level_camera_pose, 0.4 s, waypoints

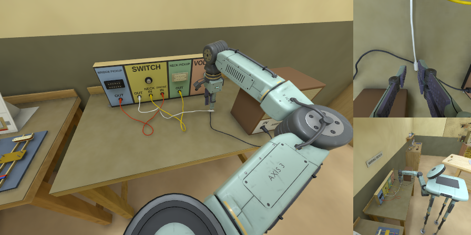R 172 404 510, 12 99 2, -23 0 97, 25. Base. Head -2 45. Camera 479, 0 70 71, 100 0 0
R543601377512599502477500597025 B500500500 E500500

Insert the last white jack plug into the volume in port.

R544614381504600501467500595025
